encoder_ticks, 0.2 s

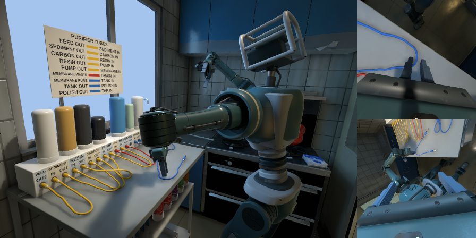R joints 104 25 -58 64 -48 107 -145, 451 -70 437, -32 65 -69, 35 -60 -72, 110. L joints 81 93 -98 128 92 -80 -102, 269 355 36, -16 -14 -98, -70 72 1, 20. Torso joints 459. Base. Camera -293 778 431, 74 -64 -22, -65 -76 4
3229,2329,1385,2774,1502,3266,403,110,2975,3101,936,3500,3097,1139,887,20,459,0,0,2048

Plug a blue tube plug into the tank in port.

3229,2329,1385,2774,1502,3266,403,110,3001,3097,976,3513,3135,1088,908,20,459,0,0,2048
